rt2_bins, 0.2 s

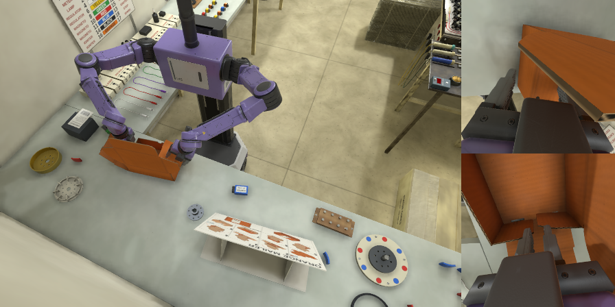R 531 -143 81, 7 1 -100, 99 11 7, 20. L 504 90 98, 5 -49 -87, 9 -87 49, 73. Base. Camera 967 559 1105, -48 -21 -85, -35 94 -3

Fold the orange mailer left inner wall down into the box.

0 128 128 128 128 128 128 196 129 116 122 143 129 128 80 128 128 128
